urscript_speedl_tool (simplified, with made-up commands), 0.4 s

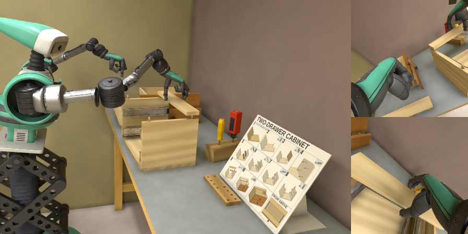R 18 381 1541, 6 100 -6, 93 -3 36, 76, tips 15 1 124, 24 92 125, 6 92 125, -10 40 66, -21 39 59. L -279 334 1801, 30 95 -9, -92 26 -28, 0, tips 21 -45 81, 17 -49 125, 6 -43 74, -10 -40 67, -22 -39 60. Base. Camera 646, 2 30 95, 100 -5 0

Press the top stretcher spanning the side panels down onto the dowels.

right: speedl(in_tool([-0.003, -0.001, -0.033, 0.00, 0.00, 0.00]), a=5)
right: rq_move(54)
right: set_thumb([0.000, 0.000, 0.000])
right: set_index([0.000, 0.000, 0.000])
right: set_middle([0.000, 0.000, 0.000])
right: set_ring([0.000, 0.000, 0.000])
right: set_little([0.000, 0.000, 0.000])
left: speedl(in_tool([0.000, 0.000, 0.000, 0.00, 0.00, 0.00]), a=5)
left: rq_move(255)
left: set_thumb([0.000, 0.000, 0.000])
left: set_index([0.000, 0.000, 0.000])
left: set_middle([0.000, 0.000, 0.000])
left: set_ring([0.000, 0.000, 0.000])
left: set_little([0.000, 0.000, 0.000])
set_base([0.000, 0.000, 0.000])
